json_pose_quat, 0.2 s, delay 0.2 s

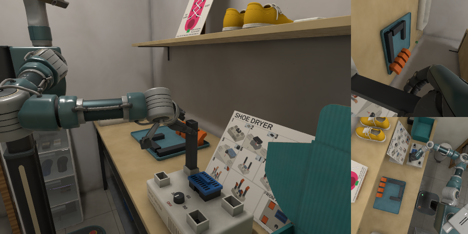R 443 -467 245, 83 1 -56, -4 100 -5, 35, tips 15 20 125, 23 71 126, 5 70 126, -10 43 56, -22 41 51. Base. Camera 93 -1032 497, 45 84 -30, 88 -48 -1
{"arm": {"position": [0.443, -0.467, 0.245], "rotation": [0.470, -0.032, 0.882, -0.014], "gripper": 0.035, "thumb": [0.015, 0.020, 0.125], "index": [0.023, 0.071, 0.126], "middle": [0.005, 0.070, 0.126], "ring": [-0.010, 0.043, 0.056], "little": [-0.022, 0.041, 0.051]}, "base": [0.000, 0.000, 0.000]}

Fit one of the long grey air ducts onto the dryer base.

{"arm": {"position": [0.444, -0.467, 0.244], "rotation": [0.469, -0.032, 0.883, -0.015], "gripper": 0.047, "thumb": [0.015, 0.014, 0.124], "index": [0.023, 0.080, 0.126], "middle": [0.006, 0.079, 0.126], "ring": [-0.010, 0.042, 0.060], "little": [-0.022, 0.040, 0.054]}}
